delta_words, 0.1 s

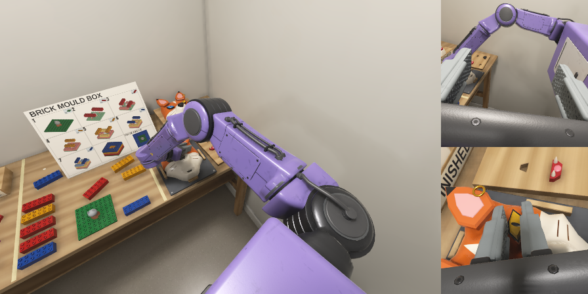R -153 623 568, 45 56 70, 83 1 -55, 18. L -381 192 -60, 71 7 70, 70 2 -71, 94. Base. Head -45 48. Camera 701, 0 74 67, 100 0 0

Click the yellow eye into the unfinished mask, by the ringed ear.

R down 17 away 1 tipnear 1 close 18 L left 2 down 1 away 6 tipaway 0 B500500500
